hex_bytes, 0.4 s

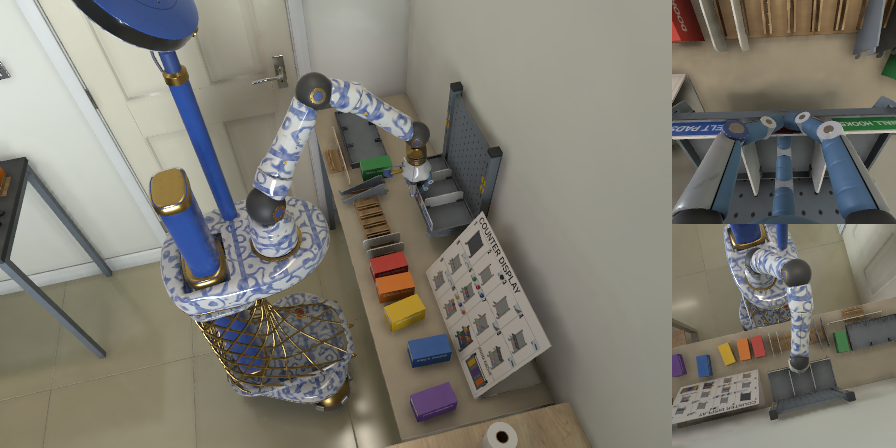R 161 1255 1096, 4 100 3, 33 -4 94, 4, tips 0 -9 146, 7 4 146, -11 7 146. Base. Camera 2217, -6 79 61, 100 8 0

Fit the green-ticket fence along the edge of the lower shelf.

800800800800800800DF58007A781185A83A80F7BA826808800800800
